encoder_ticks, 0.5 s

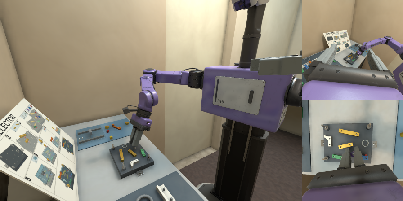R joints 97 65 75 119 -92 -79 -97, 528 -248 54, 44 0 -90, -1 -100 0, 15. L joints 149 84 55 126 -12 -37 140, 446 145 402, 39 -92 -9, -92 -39 -3, 94. Torso joints 719. Base. Camera 822 230 429, -61 -73 -31, -76 65 -2
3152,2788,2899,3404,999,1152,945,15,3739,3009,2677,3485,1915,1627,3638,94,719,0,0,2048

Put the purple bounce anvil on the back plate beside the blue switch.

3143,2787,2892,3402,982,1165,946,0,3739,3009,2677,3486,1915,1626,3638,94,719,0,0,2048
